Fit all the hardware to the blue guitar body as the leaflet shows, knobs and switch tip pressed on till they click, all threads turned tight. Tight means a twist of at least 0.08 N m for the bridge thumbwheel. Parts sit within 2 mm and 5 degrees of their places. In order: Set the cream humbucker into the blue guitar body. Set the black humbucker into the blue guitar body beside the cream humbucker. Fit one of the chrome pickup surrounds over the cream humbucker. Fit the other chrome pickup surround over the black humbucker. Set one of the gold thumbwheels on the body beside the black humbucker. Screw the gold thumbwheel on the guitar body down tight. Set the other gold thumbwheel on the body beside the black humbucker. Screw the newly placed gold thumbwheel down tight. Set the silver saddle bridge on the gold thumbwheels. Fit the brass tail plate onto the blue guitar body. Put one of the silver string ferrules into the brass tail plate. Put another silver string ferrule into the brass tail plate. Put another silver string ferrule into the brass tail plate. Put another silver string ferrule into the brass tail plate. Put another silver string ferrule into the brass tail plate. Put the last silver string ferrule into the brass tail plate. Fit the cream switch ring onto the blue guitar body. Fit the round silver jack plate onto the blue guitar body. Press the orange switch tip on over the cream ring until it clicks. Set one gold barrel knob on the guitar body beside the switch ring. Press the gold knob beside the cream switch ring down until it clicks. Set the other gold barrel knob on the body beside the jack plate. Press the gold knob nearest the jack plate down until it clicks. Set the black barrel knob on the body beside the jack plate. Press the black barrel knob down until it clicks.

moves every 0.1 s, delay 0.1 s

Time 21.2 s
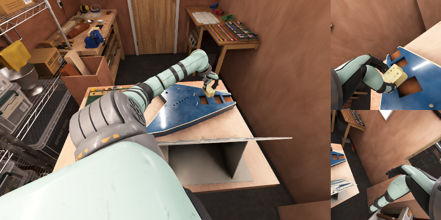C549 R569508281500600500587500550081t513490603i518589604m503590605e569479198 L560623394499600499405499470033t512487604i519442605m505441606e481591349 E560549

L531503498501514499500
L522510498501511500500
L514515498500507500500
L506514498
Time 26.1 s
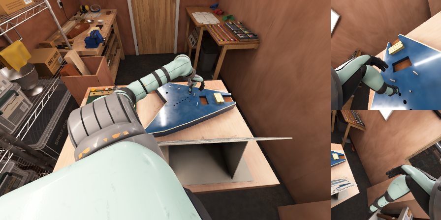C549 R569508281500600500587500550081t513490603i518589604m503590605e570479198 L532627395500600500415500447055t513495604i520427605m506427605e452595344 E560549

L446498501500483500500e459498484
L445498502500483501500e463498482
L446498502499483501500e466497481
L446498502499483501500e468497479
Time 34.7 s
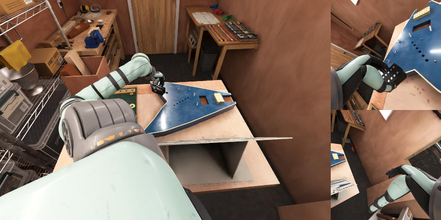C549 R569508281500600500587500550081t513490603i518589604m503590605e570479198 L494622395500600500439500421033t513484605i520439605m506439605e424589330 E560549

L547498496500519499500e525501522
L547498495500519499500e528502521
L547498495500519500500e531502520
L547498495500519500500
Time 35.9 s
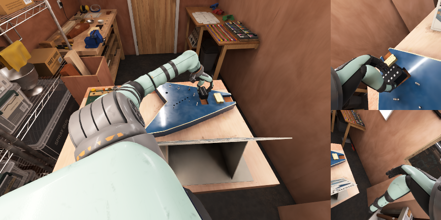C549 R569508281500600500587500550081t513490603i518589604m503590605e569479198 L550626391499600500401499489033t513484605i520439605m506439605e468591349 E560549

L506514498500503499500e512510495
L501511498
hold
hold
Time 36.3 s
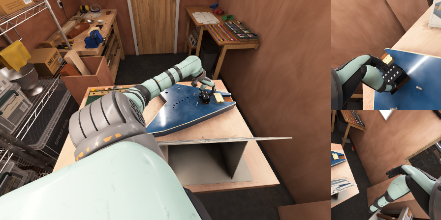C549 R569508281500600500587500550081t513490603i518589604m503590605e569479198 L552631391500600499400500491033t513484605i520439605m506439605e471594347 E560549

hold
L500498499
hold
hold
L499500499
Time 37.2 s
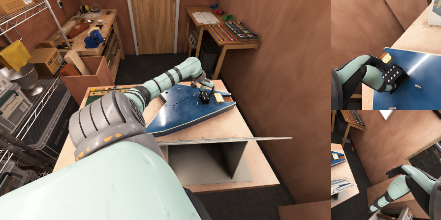C549 R569508281500600500587500550081t513490603i518589604m503590605e569479198 L552633391500600500400500492033t514484605i520439605m505439605e472595347 E560549

L499500498
L499500499
L499500499
L500501498
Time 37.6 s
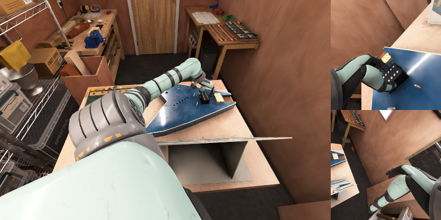C549 R569508281500600500587500550081t513490603i518589604m503590605e569479198 L552633391500600500400500492033t514484604i520439605m505439605e472595347 E560549

L500503498
L500498499
hold
Lt500479495i499511498
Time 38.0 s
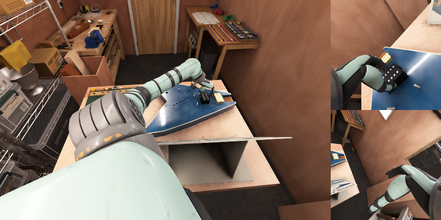C549 R569508281500600500587500550081t513490603i518589604m503590605e569479198 L552633392500600500400500492033t514484604i520439605m505439605e472595347 E560549

hold
hold
hold
hold
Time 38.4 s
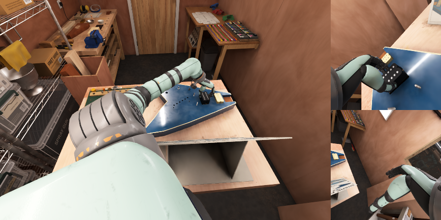C549 R569508281500600500587500550081t513490603i518589604m503590605e569479198 L552633391500600500400500492033t514484604i520439605m505439605e472595347 E560549

L499497498
L499496498
L499495499500501500500
L499496498500503500500
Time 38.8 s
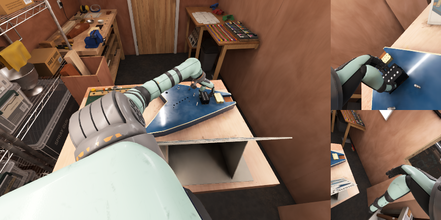C549 R569508281500600500587500550081t513490603i518589604m503590605e569479198 L552633391500600500400500492033t513484604i520439605m505439605e471595347 E560549

L499497498500503500500
L499499498
hold
L500500498
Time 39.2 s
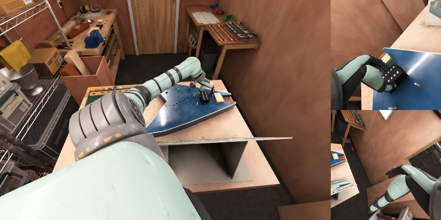C549 R569508281500600500587500550081t513490603i518589604m503590605e569479198 L551633391500600500400500495033t513484604i520439605m505439605e472595347 E560549

L500500499
L500500499
L499500498
L499501498
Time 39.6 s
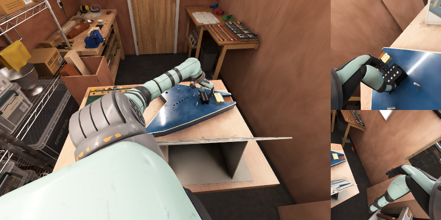C549 R569508281500600500587500550081t513490603i518589604m503590605e569479198 L552634391500600500400500495033t513484604i520439605m505439605e472595347 E560549

L500502498
L500503498
L499503498
L499502498
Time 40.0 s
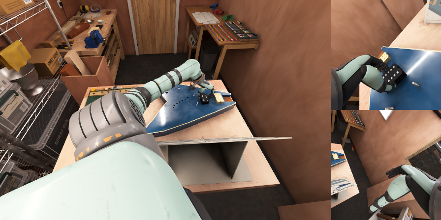C549 R569508281500600500587500550081t513490603i518589604m503590605e569479198 L552636391500600500400500495033t513484604i520439605m505439605e472596346 E560549

L500502498
L500503498
hold
hold
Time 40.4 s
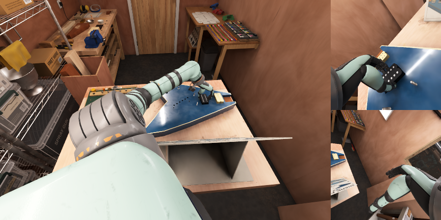C549 R569508281500600500587500550081t513490603i518589604m503590605e569479198 L552638391500600500400500495033t513484604i520439605m505439605e472597346 E560549

hold
Lt500479495
Lt500490498i499505499m500505499
L499498498t501500500i500499500m500500501
L499495499t500501500m500499500
L499492499t500501500i500498500m500498500
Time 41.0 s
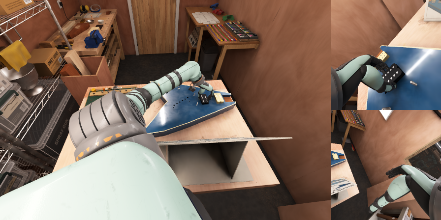C549 R569508281500600500587500550081t513490603i518589604m503590605e569479198 L552638391500600500400500495035t513486604i520438606m505438606e472596346 E560549

L500487498t500502500i500498500m500498499
L498483498t500503500i500497500m500497500
L486480497t500508500i500492500m500492500
L473479496i500491500m500491500
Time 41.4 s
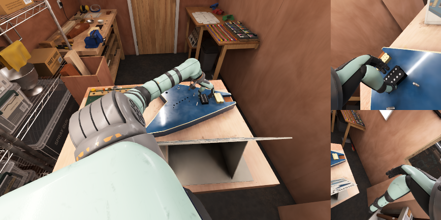C549 R569508281500600500587500550081t513490603i518589604m503590605e569479198 L551632391500600500400500495041t513488605i520435606m505435605e469594347 E560549

L460486495
L451493494499499500500
L448497493e456498488
L447498493e457498485
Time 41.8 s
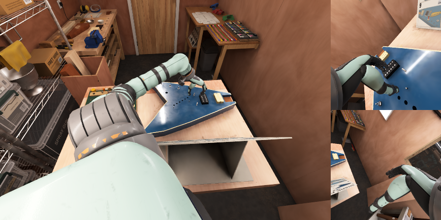C549 R569508281500600500587500550081t513490603i518589604m503590605e569479198 L532628389500600500400500494055t513494605i520427606m505427605e450592345 E560549

L447497494500499500500e458495484
L448497493e460494482
L448498493e463494480
L447498494e466494478
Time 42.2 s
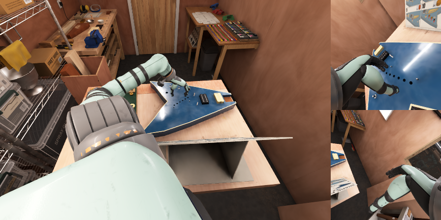C549 R569508281500600500587500550081t513490603i518589604m503590605e570479198 L510627387501600500400501493055t513494605i520427606m505427605e433590336 E560549

L447498494499499501500e468494477
L447499493e471495476
L447499493500499501500
L447498494
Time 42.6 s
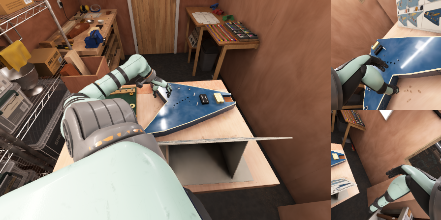C549 R569508281500600500587500550081t513490603i518589604m503590605e570479198 L487627384500600500400500492055t513494605i520427606m505427605e420588326 E560549

L447499494500499500500
L447500494
L448499494500499501500
L448499494
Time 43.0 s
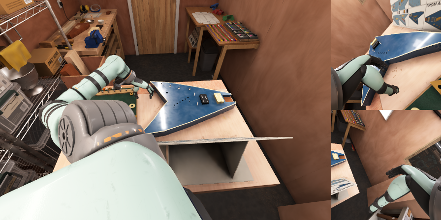C549 R569508281500600500587500550081t513490603i518589604m503590605e570479198 L464627382501600500400501491055t513494605i520427606m505427605e411585316 E560549

L447500494499499501500
L448500494e491496485
L448500494500499501500
L449500493
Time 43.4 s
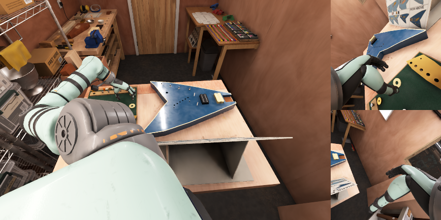C549 R569508281500600500587500550081t513490603i518589604m503590605e570479198 L441627380500600500400500490055t513494605i520427606m505427605e406582309 E560549

L450500494500499500500
L452500494
L457502495500499501500
L464504496
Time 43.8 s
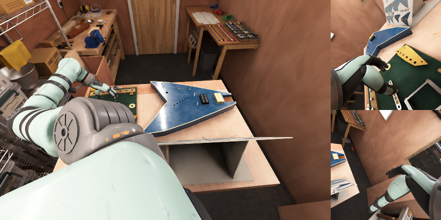C549 R569508281500600500587500550081t513490603i518589604m503590605e570479198 L419628378501600500401501489055t513494605i520427606m505427605e404579307 E560549

L474509497
L485514497
L494514498
L498510499
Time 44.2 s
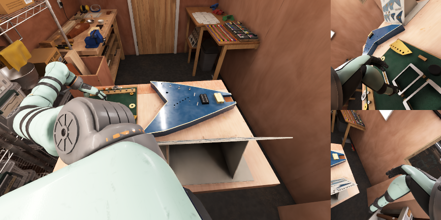C549 R569508281500600500587500550081t513490603i518589604m503590605e570479198 L409633376501600500401501488055t513494605i520427606m505427605e406581308 E560549

hold
hold
hold
L503505493
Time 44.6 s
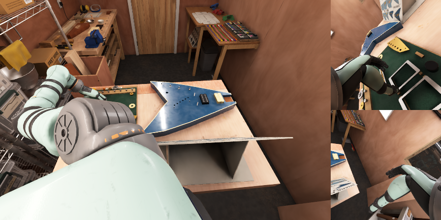C549 R569508281500600500587500550081t513490603i518589604m503590605e570479198 L409635376500600500401500488055t513494605i520427606m505427605e406581308 E560549

L504511487500499501500
L503512487
L502511490500499500500
L502510495
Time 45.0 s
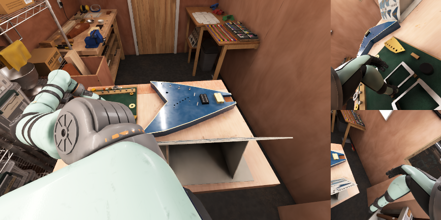C549 R569508281500600500587500550081t513490603i518589604m503590605e570479198 L410640372499600500401499487055t513494605i520427606m505427605e406585303 E560549

L502509498
L501506499
L501503499
L501501500
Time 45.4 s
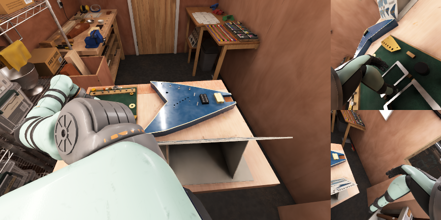C549 R569508281500600500587500550081t513490603i518589604m503590605e570479198 L410644371500600499401499487055t513494605i520427606m505427605e407587303 E560549

hold
L501498499
hold
Lt500496500i500502500m501503500
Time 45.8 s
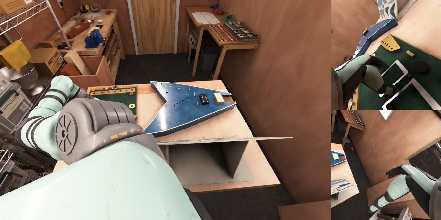C549 R569508281500600500587500550081t513490603i518589604m503590605e570479198 L410644372499600500401499487055t513494605i520427606m505427605e407587304 E560549

Lt500494500i500504500m501505500
Lm500505500
Lt499495500i500504500m500505500
Lt499496500i500505500m500505500
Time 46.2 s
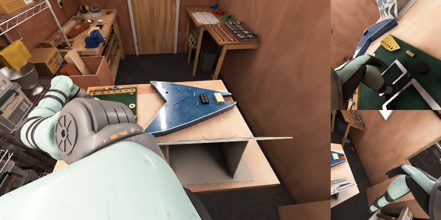C549 R569508281500600500587500550081t513490603i518589604m503590605e570479198 L410644372499600500401499487046t513490605i520430606m505432605e407587304 E560549

Lt500501500i500505500m500500499
Li500500499m500501500
Lt501491499i500502499m500504499
Lt501481497i500506499m500509498
